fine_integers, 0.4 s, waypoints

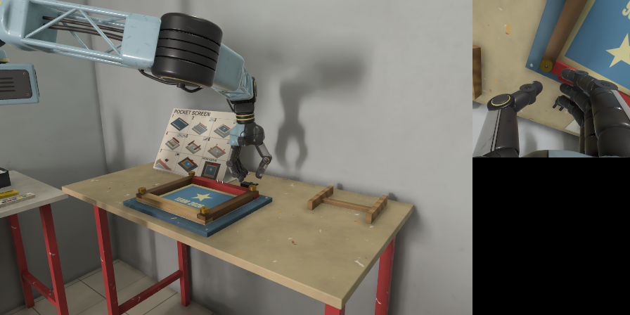R 763 -4 96, 10 2 -99, -69 72 -6, 33, tips 0 -29 176, 30 27 178, 0 27 178, -30 27 178. Camera 168 -948 433, 48 84 -25, 86 -50 -2
76340,-419,9588,-11362,28201,-325,3250,0,-2894,17590,3034,2690,17831,0,2686,17819,-3034,2677,17793

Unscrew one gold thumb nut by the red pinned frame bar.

75338,-2154,9588,-1792,30871,247,3281,0,-2920,17529,3034,2709,17789,0,2747,17773,-3034,2729,17795
